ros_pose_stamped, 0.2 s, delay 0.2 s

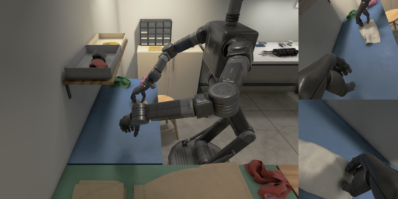R 496 -40 816, 3 1 -100, 100 8 3, 28, tips 15 28 123, 21 69 125, 4 72 125, -12 69 122, -28 71 110. L 504 364 913, 2 -4 -100, -50 86 -5, 25, tips 15 -27 124, 21 -66 126, 4 -67 125, -13 -67 122, -27 -69 109. Base. Camera 430 1033 1538, -1 -84 -55, -100 1 0
right_pose: {position: {x: 0.4963, y: -0.0404, z: 0.8156}, orientation: {x: 0.679, y: 0.734, z: 0.011, w: 0.008}}
right_gripper: {position: 0.0275}
right_thumb: {thumb_x: 0.0153, thumb_y: 0.0277, thumb_z: 0.1232}
right_index: {index_x: 0.0210, index_y: 0.0690, index_z: 0.1251}
right_middle: {middle_x: 0.0039, middle_y: 0.0715, middle_z: 0.1249}
right_ring: {ring_x: -0.0121, ring_y: 0.0687, ring_z: 0.1218}
right_little: {little_x: -0.0280, little_y: 0.0707, little_z: 0.1096}
left_pose: {position: {x: 0.5043, y: 0.3639, z: 0.9125}, orientation: {x: -0.260, y: 0.965, z: -0.023, w: 0.005}}
left_gripper: {position: 0.0246}
left_thumb: {thumb_x: 0.0150, thumb_y: -0.0270, thumb_z: 0.1243}
left_index: {index_x: 0.0211, index_y: -0.0664, index_z: 0.1256}
left_middle: {middle_x: 0.0040, middle_y: -0.0668, middle_z: 0.1254}
left_ring: {ring_x: -0.0127, ring_y: -0.0673, ring_z: 0.1221}
left_little: {little_x: -0.0272, little_y: -0.0689, little_z: 0.1090}
base: {forward: 0.0000, left: 0.0000, turn_left: 0.000}

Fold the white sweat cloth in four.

right_pose: {position: {x: 0.4918, y: -0.0408, z: 0.8133}, orientation: {x: 0.679, y: 0.734, z: 0.011, w: 0.008}}
right_gripper: {position: 0.0098}
right_thumb: {thumb_x: 0.0158, thumb_y: 0.0388, thumb_z: 0.1209}
right_index: {index_x: 0.0210, index_y: 0.0611, index_z: 0.1233}
right_middle: {middle_x: 0.0040, middle_y: 0.0650, middle_z: 0.1243}
right_ring: {ring_x: -0.0121, ring_y: 0.0631, ring_z: 0.1218}
right_little: {little_x: -0.0274, little_y: 0.0650, little_z: 0.1096}
left_pose: {position: {x: 0.5044, y: 0.3639, z: 0.9125}, orientation: {x: -0.260, y: 0.965, z: -0.023, w: 0.005}}
left_gripper: {position: 0.0247}
left_thumb: {thumb_x: 0.0152, thumb_y: -0.0276, thumb_z: 0.1243}
left_middle: {middle_x: 0.0040, middle_y: -0.0661, middle_z: 0.1253}
left_ring: {ring_x: -0.0127, ring_y: -0.0673, ring_z: 0.1220}
left_little: {little_x: -0.0271, little_y: -0.0683, little_z: 0.1090}
